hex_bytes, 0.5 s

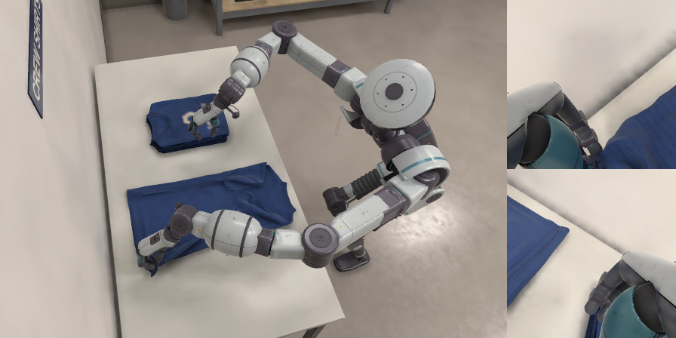R -124 1361 1125, 0 100 0, -98 0 -20, 38, tips 21 29 153, 30 87 154, 6 87 154. L -276 1432 577, -2 98 -20, 95 8 31, 0, tips 22 -51 151, 30 -69 155, 5 -68 153. Base. Camera 1509, 5 82 57, 100 -6 0

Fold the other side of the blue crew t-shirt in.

800800800800800800AE580080080080080080080080080066080997B73DAA8790FFF800800800800800800800800800800800800
